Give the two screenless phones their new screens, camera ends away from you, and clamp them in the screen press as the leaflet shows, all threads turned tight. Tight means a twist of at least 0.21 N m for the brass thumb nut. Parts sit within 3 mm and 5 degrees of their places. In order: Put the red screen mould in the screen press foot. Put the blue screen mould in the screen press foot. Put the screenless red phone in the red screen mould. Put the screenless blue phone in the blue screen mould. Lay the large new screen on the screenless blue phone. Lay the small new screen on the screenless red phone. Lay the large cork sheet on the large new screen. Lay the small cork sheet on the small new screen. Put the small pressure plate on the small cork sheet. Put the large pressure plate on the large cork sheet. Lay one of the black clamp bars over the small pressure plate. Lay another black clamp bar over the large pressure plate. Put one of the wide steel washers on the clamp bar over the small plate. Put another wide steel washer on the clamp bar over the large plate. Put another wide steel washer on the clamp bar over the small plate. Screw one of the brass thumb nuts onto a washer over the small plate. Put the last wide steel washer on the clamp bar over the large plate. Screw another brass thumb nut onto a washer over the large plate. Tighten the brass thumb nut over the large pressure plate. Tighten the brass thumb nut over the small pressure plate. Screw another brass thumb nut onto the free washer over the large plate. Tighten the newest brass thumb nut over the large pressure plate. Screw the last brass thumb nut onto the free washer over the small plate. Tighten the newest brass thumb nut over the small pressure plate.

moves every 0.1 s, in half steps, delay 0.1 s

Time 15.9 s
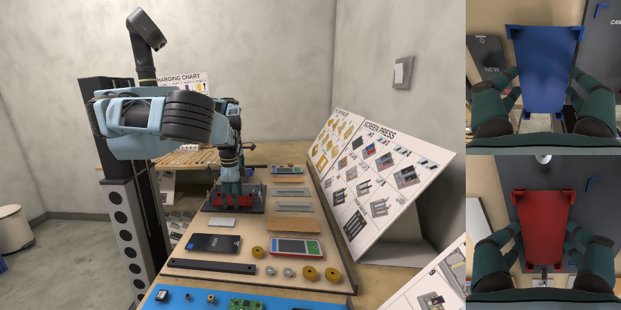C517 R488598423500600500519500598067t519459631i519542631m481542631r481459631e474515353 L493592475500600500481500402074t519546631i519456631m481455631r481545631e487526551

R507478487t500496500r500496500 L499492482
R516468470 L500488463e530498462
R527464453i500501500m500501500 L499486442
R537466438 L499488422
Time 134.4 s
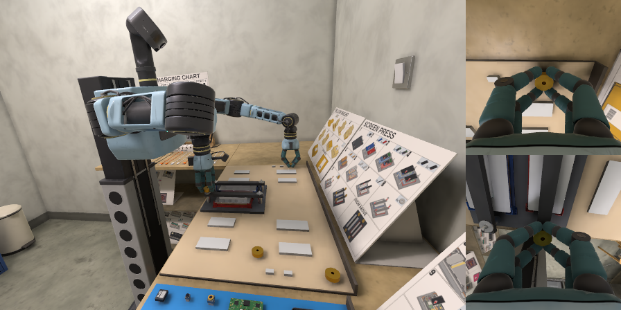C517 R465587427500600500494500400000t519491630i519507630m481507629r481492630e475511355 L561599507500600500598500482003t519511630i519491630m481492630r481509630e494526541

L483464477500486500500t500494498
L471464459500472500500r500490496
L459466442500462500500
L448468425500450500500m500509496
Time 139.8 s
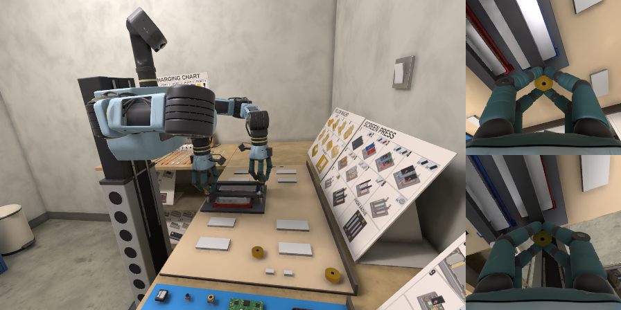C517 R465587427500600500443500418000t519491630i519506630m481507630r481492630e474513354 L516587442500600500566500575000t519509629i519492630m481493630r481508630e504526517

R500500500500652500500 L496498501500640500500i502508496m502509496r502490495
R500500500500652500500 L499498501500640500500i502508496m502509496r502490495
R499500499500652500500 L499498501500642500500i502508497m502509496r502489495
R499500499500652500500 L499498501500642500500i502508497m502509496r502489495
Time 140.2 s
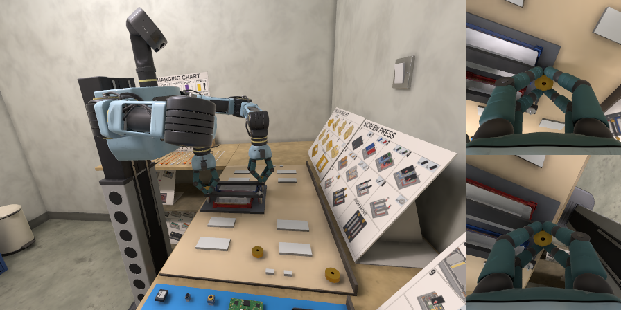C517 R465587428500600500400500504000t519491630i519507630m481508630r481492630e474519353 L516587442499600500600501491000t519509629i519492630m481494630r481508630e504524517

R499500499500652500500 L499498501499640499500i502508496m502509496r502490495
R499500499499652501500e493524496 L499498501499640499500i502509496m502509496r502490495
R499500499499652501500 L499498501499640499500i502509496m502509496r502490495
R499500499499652501500 L500498500501640499500i502508496m502509496r502490495
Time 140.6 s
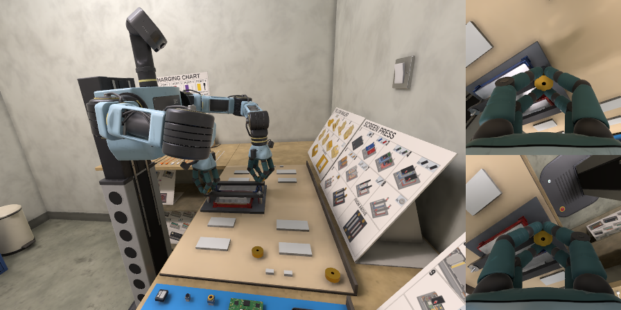C517 R465587428500600500432499574000t519491630i519507630m481508630r481493630e473522352 L516587442499600500568500427000t519509629i519492630m481494630r481508630e504523518

R499500499500652500500 L500498500501640499500i502508496m502509496r502489495
R499500499500652500500 L500498500500640500500i502508496m502509496r502489495
R499500499500650500500e490526496 L500498500500640500500i502508496m502509496r502490495
R499500499500650500500t500505498i500489494m500488494r500510495 L499498499500640500500i502508496m502509496r502490495
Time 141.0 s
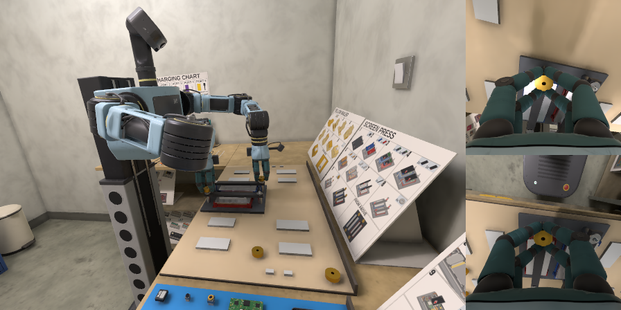C517 R465587428499600501527500596000t519491630i519507630m481508630r481493630e471528351 L516587443500600500481500402000t519509629i519492630m481494630r481508630e504522517

R499500499500650500500 L499498499500640500500i502508497m502509496r502490496e501488499
R499500499500650500500 L499498499500640500500i502509497m502509496r502490496
R499500499500650500500 L499498499500640500500i500510496m500510495
R496500499500650500500 L499498499500640500500
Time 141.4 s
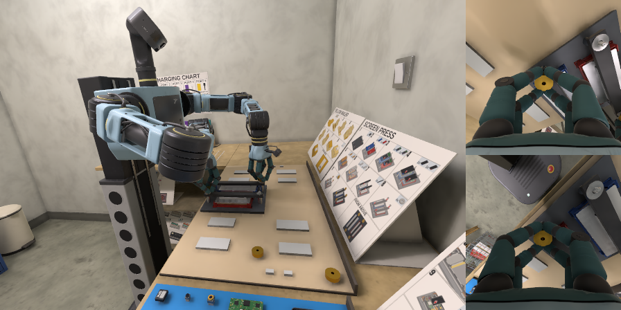C517 R465587428500600501587500550000t519491630i519507630m481507630r481492630e469532351 L516587443500600501421500439001t519509629i519492630m481494630r481508630e505520517

R496500499500652500500e487532501 L497498500500640500500
R496500499500652500500 L497498500500640500500
R497500500500650500500 L497498500500640500500
R497500500499650499500 L497498500500640500500
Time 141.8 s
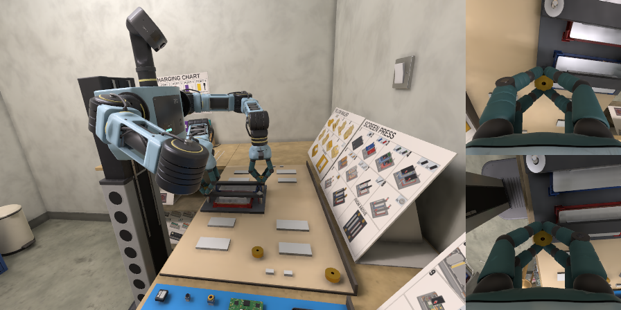C517 R465587427500600500588500453000t519491630i519506630m481507630r481492630e466539351 L516587442500600500404500528000t519509629i519492630m481494630r481508630e505519517

R497500500499624499500i500490495m500490495 L497498500500640500500
R497500500499576499500 L497498500500640500500
L497500500500614500500
L497500500500570500500
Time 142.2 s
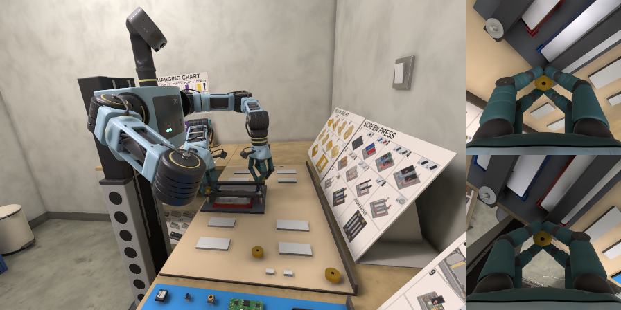C517 R465587427500600500541500409000t519491630i519506630m481507629r481492630e465544352 L516587442500600500456500590000t519509629i519492630m481494630r481508630e505518517

hold
hold
hold
hold
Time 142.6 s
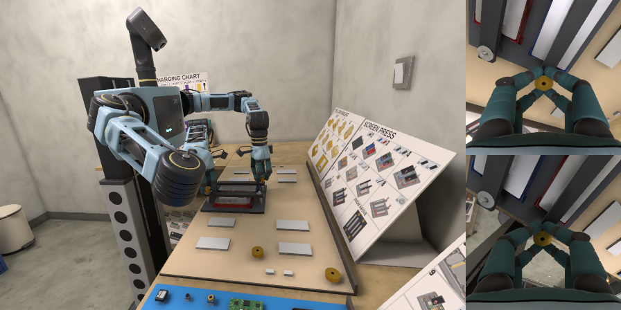C517 R465587427500600500540499409000t519491630i519506630m481507629r481492630e465544352 L516587442500600500475500597000t519509629i519492630m481494630r481508630e505518517

R499498501500498500500t500503499i500495498m500495498r500505498 L496498501500498500500t500498499i500505498m500505498r500495498
R499498501500492500500t500499500i500499500m500501500r500501500 L496498501500492500500t500499500i500499500m500501500r500501500
R497498500500476500500t500498500i500502500m500502500r500498500 L497498500500476500500t500502500i500498500m500498500r500502500
R497498500500454500500t500496500i500504500m500504500r500496500e507482496 L497498500500454500500t500504500i500496500m500496500r500504500e501496496
R497500500500418500500t500496500i500504499m500504500r500496499 L497500500500418500500t500504500i500496500m500496499r500504500
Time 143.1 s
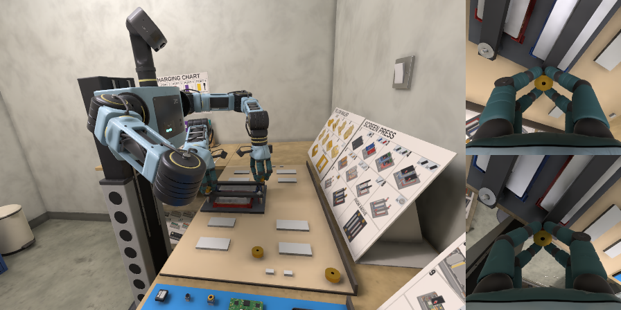C517 R465587427500600500548500412003t520490630i519509631m481508630r481490631e465544352 L516587442500600500467500595004t519510630i519491630m481492631r481510630e505518517

R497500500500386500500 L497500500500384500500t500503500
R497498500500366500500t500498500 L497498500500362500500r500503500
R499498501500358500500m500501500e516462496 L497498500500354500500t500499500
R499498501500356500500t500501500 L499498501500354500500r500501500
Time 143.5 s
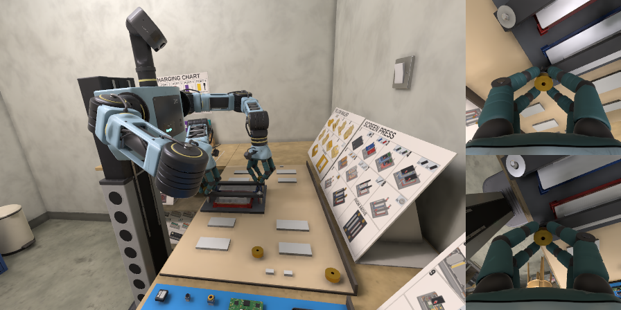C517 R465587427501600500591499460011t520486630i519513630m481512630r481487630e467539352 L516587442500600500416500554011t519514630i519487630m481488630r481514630e505518517

R500500500501356501500t500501500 L499500501500354500500
R499498499501356501500 L499498501500354500500m500501500r500499500
R499500499501356501500i500499500 L497498500500352500500
R497500500500356500500e511466500 L497498500500352500500e500502500
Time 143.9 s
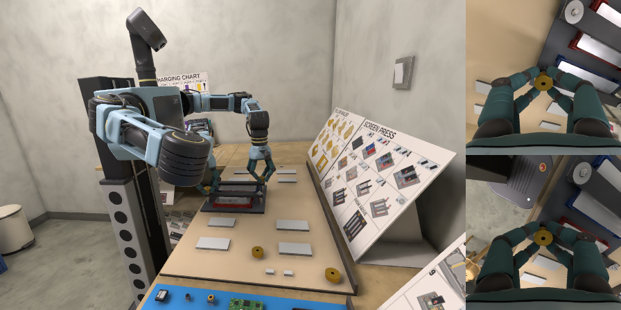C517 R465587427500600501585500552010t520487630i519513630m481512630r481486630e469532351 L516587442500600500408500460009t519512630i519487630m481488630r481514630e505520517

R499500501500356500500 L497500500500352500500
R499498501500356500500i500498500 L499500501501352499500
R499498499500356500500 L499500501501352499500
R497498500500356500500 L497498500501352499500
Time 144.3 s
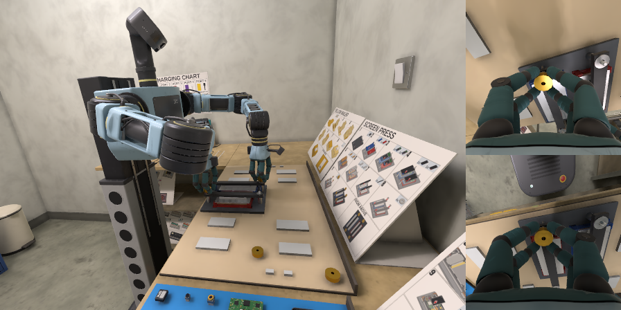C517 R465587427500600501527500596010t520487630i519513630m481512630r481486630e471528351 L516587442499600500462500407009t519512630i519487630m481488630r481513630e505521517

R497500500500356500500 L497498500500354500500i500499500m500499500r500501500
R499500501500356500500i500498499e508472506 L497498500500354500500t500501500m500497500r500502500
R497500500500356500500 L499500501500354500500
R499498499500356500500i500499499 L500500500500352500500r500501500
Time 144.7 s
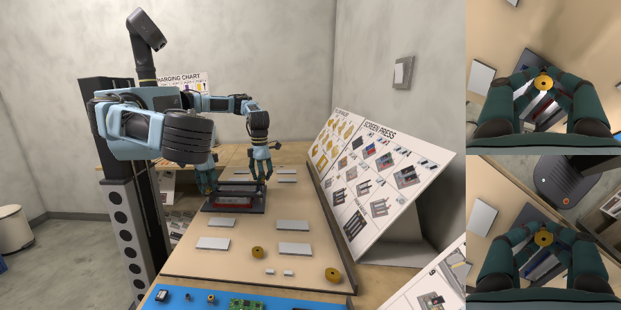C517 R465587427499600500445499583009t520487630i519512630m481512630r481486630e472524352 L516587442499600500547501412011t519513630i519486630m481486630r481514630e504522517

R499498499500356500500 L499500499500352500500
R499498501500356500500 L497500500500352500500t500501500i500499500r500501500
R497500500500356500500i500501500e507472507 L497498500500352500500t499502501i500498501m500499501
R497500500500356500500m500499499 L499498501501352499500t499503501
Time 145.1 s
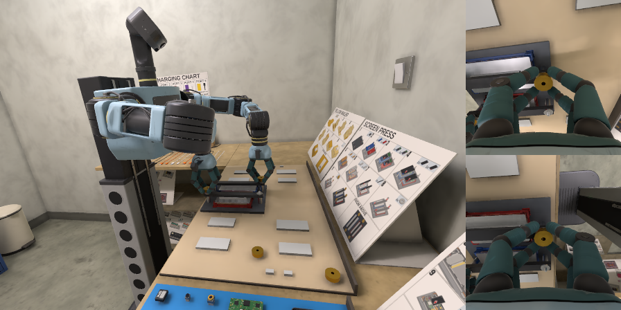C517 R465587427499600500401499512009t520487630i519512629m481513630r481486630e473519353 L516587442499600500598501480012t519514630i519486630m481485630r481515630e504524518

R499500499501356499500 L500498500500354500500
R500500500500356500500 L497500500500354500500i500499500m500499500r500501501e500506497
R500498500500356500500 L497500500500354500500
R497498500500356500500 L497500500500352500500
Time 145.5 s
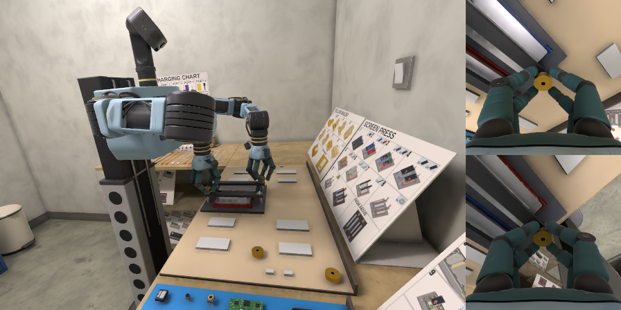C517 R465587427500600499426499433010t520487630i519512630m481512629r481486630e474515354 L516587442500600500578500562016t518516631i519484631m481484631r481516631e504526518

R497498500501364499500e501476504 L499498499500360500500
R497500500501404499500 L500498500500400500500
R500500500500450500500
R499500501500484500500
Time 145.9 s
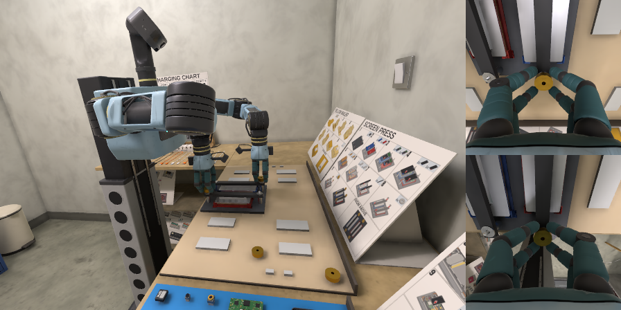C517 R465587427500600500488500401010t520487630i519512630m481512629r481486630e475511355 L516587442500600500516500599016t518516631i519484631m481483631r481517631e503527518

Ri500501500m500502501r500499500
L497500500
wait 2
Rt499498501i500502501m500502501r500499501
Ri500503501 L496498501
Rt499497501m500502501r500499501
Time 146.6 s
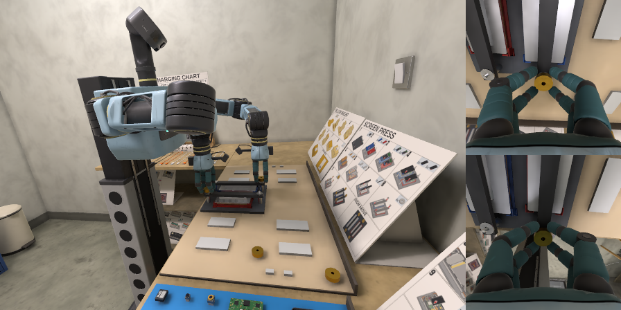C517 R465587427500600500491500400012t519486630i519514630m481514630r481485630e475511355 L516587442500600500513500599016t518516631i519484631m481483631r481517631e503528518

Ri500502501m500502501
Rr500499500
hold
Rm500501500
Rt500504500i500495500m500495500r500505500 Lt500496500i500505500m500505500r500494499
R499500499500504500500r500505500 L499500499500504500500
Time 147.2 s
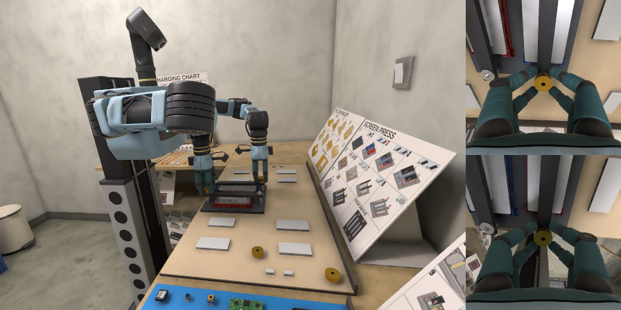C517 R465587427500600500491500400017t518484631i519516631m481516631r481484631e475511355 L516587442500600500513500599016t518516631i519484631m481483631r481517631e503528518

R499500499500508500500t500504500i500495500m500495500 L499500499500506500500t500496500m500505500r500494500
R497500500500510500500t500504500i500495500m500494500r500505500 L499500499500510500500t500496500i500505500m500505500r500501500
R497498500500510500500t500504500i500495500m500494500r500505500 L499498501500510500500t500496500i500505500m500505500r500501500
R497498500500512500500t500501500i500495500m500499500r500506500 L499498501500514500500t501500500i500505500m500501500
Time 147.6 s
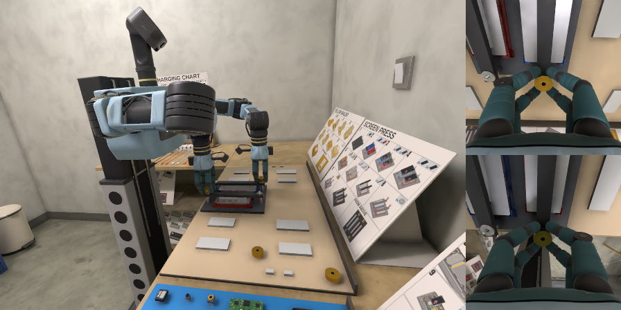C517 R465587427500600500486500401005t518489631i519510631m481510632r481489632e475511355 L516587442500600500518500598005t518511631i519490631m481489631r481514631e503528518

R499500499500538500500t500499500i500494500r500506500 L499500501500538500500i500505500m500499500
R499500501500580500500t500501500i500496499m500498499r500505499 L499500501500582500500t500499500i500502499m500504499r500498499
R499500501500620500500t500505498i500495497m500491497r500506497 L499500501500622500500t500495499i500507497m500509497r500493498
R499500501500640500500t500509496i500491495m500486494r500510494 L499500501500642500500t500492497i500512494m500513494r500488495
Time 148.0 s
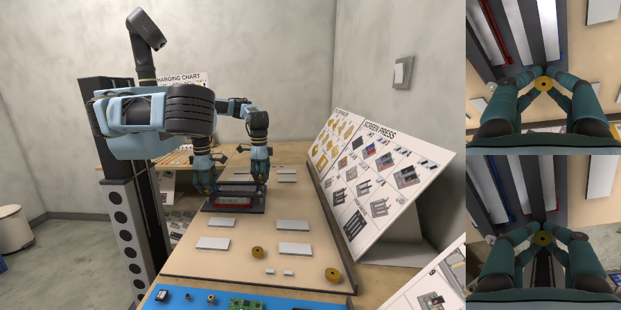C517 R465587427500600500459500409004t519488632i519508632m481510632r481490632e475512355 L516587442500600500546500589004t519511631i519491632m481490631r481513631e503527518

R500500500499646499500t500510496i500487493m500484493r500513493 L499500501500648500500t500492496i500513493m500514494r500487495
R500500500499646499500e497518497 L499498501500650500500m500512494
R500498500500646500500r500513494 L499498501499650499500i500512494
R500498500500646500500 L500498500499650499500
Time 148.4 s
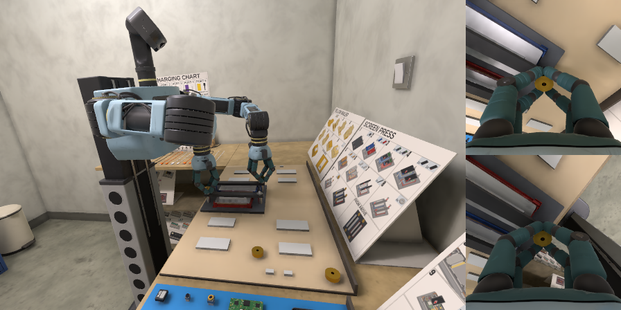C517 R465587427500600500402500482000t519493630i519506630m481508631r481492631e474517354 L516587442499600500599501511000t519507629i519493630m481493630r481510630e504525518

R500498500500646500500 L500498500499650499500
R499498499500646500500 L500498500501650499500m500511495
R499498499500648500500 L499498499501650499500
R499498499500648500500e493520493 L499498499500650500500
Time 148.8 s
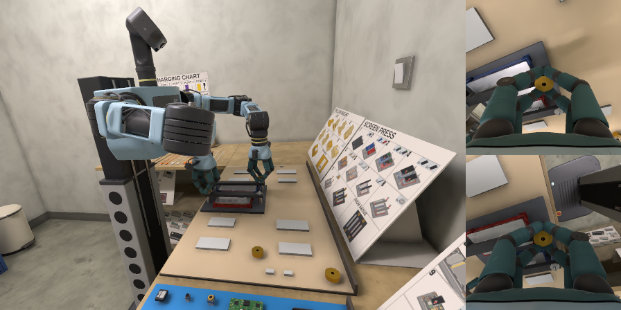C517 R465587428500600500416500555000t519493630i519506630m481507631r481493631e473520353 L516587443500600500578500438000t519507629i519493630m481493630r481510630e504524518

R499498499500648500500 L499498499500650500500
R499498499500646500500 L499498499500650500500
R499498499500646500500 L497498497499650499500
R499498499500646500500 L497498497500652500500e503484494
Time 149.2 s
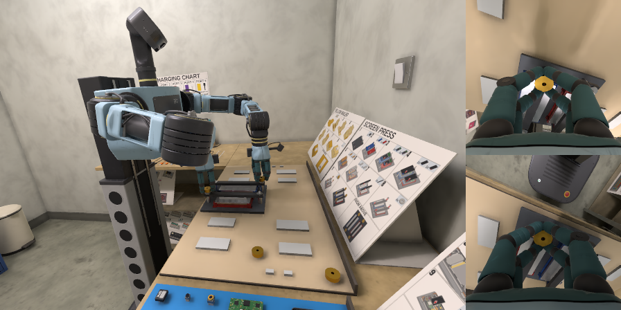C517 R465587428500600500489500599000t519493630i519506630m481507631r481493630e472525352 L516588443500600500501500400000t519507629i519493630m481494630r481510630e504522517

R499498499500646500500 L496498499500652500500
R497498497500646500500 L496498499500650500500
R497498497500646500500e490524496 L496498499500650500500
R497498497500648500500 L496498499500650500500
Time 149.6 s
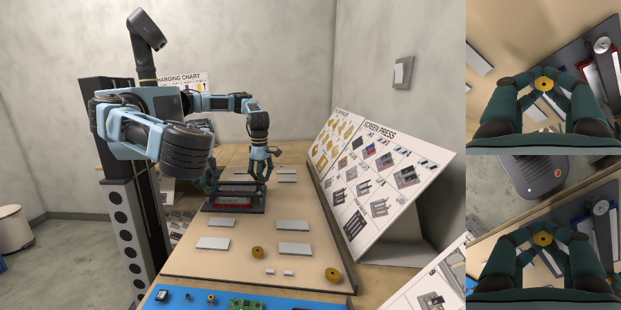C517 R465587428500600500576500565000t519493630i519506630m481506631r481493630e470531351 L516588443500600500416500446000t519507629i519493630m481494630r481510630e505520517

R497498497500648500500 L496498499500650500500
R497498497500648500500 L494498500500650500500
R497498500500646500500 L494498500500650500500
R497498500500646500500 L494498500500650500500
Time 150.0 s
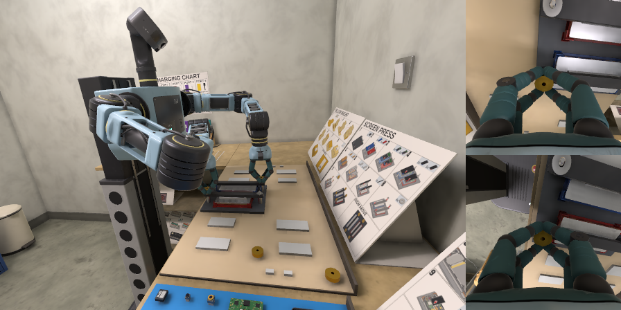C517 R465587427500600500600500494000t519493630i519506630m481506631r481493630e468535351 L516588442500600500402500521000t519507629i519493630m481494630r481510630e505519517

R497498500499646499500e487532501 L496498501500650500500
R497498500499646499500 L496498501500650500500
R497498500499620499500 L496498501500624500500
R497498500500574500500 L496498501500576500500
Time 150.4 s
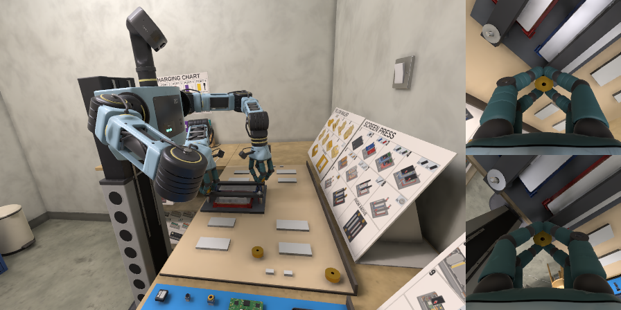C517 R465588427500600500553500415000t519493630i519505630m481506631r481493631e465543352 L516588442501600500462501593000t519507629i519493630m481494630r481510630e505518517

hold
L497498503501508501500
hold
hold
